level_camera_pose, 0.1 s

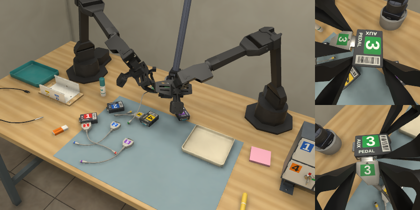R 16 711 1004, 54 83 10, 14 2 -99, 39. L 69 719 969, -22 80 55, 97 15 17, 49. Camera 828, 3 62 78, 100 -4 0
R504678501554583510514502401039 L517680492478580555597515517049

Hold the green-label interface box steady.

R504678501554583509513502401029 L517680492478580555597515517039
